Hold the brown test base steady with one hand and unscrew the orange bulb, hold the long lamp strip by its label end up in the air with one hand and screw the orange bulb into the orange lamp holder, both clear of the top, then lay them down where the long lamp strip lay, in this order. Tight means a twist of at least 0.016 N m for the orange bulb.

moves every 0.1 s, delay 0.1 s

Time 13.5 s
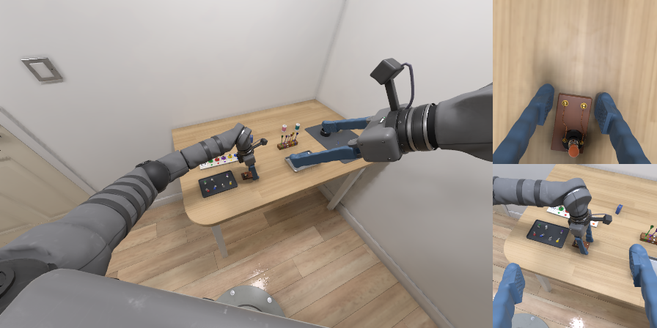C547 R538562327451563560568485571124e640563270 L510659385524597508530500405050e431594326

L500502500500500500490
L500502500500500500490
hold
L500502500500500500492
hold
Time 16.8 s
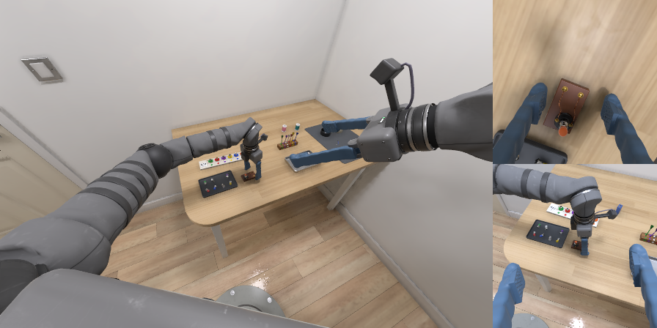C547 R538562327451563560568485571124e640563270 L509654382507600505560499420066e435583331

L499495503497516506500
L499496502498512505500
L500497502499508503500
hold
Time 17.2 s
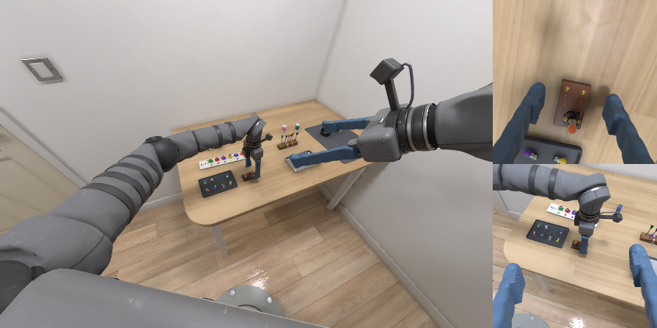C547 R538562327451563560568485571124e640563270 L508653383501600501546500411070e440578333

hold
hold
hold
L500504500500500500494
L500509499500501500490
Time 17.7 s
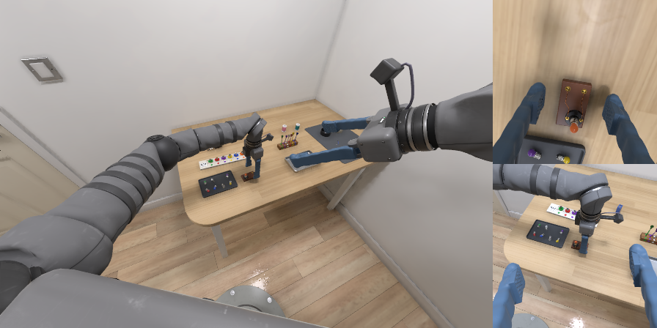C547 R538562327451563560568485571124e640563270 L508652383500600500544500410070e441577333

L500514499
L500516499
L500517499
L500516499
